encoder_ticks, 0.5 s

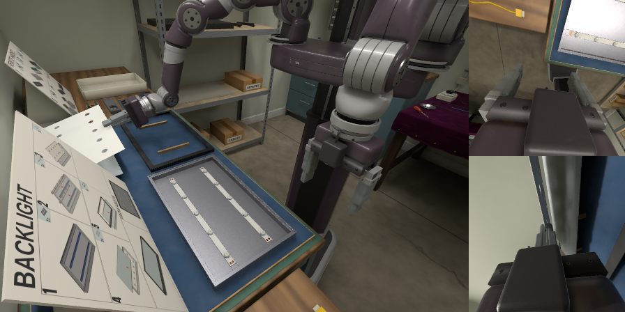R joints 45 82 21 62 -33 -63 98, 554 -537 930, 93 -26 -26, -25 6 -97, 1. L joints -5 36 27 90 -2 27 -8, 464 157 1011, 0 2 -100, -26 -97 -2, 94. Torso joints 868. Base. Camera 841 212 1306, -66 -50 -57, -63 78 5
2565,2984,2289,2752,1675,1335,3161,1,1993,2453,2360,3075,2025,2350,1953,94,868,0,0,2048

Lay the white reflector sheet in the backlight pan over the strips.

2584,2948,2323,2800,1666,1293,3137,0,1993,2451,2361,3076,2025,2349,1953,94,868,0,0,2048
